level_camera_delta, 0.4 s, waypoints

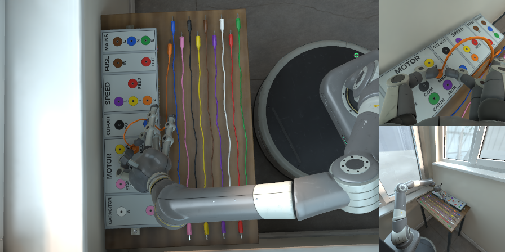R -170 1298 97, -44 71 55, 65 -16 74, 13, tips 0 -19 157, 30 119 162, 0 17 160, -30 125 156. Base. Camera 1373, -1 99 12, 100 1 0

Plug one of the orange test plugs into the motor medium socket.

R499501501500500500491t500503501i500506494m500495500r500500500 B500500500
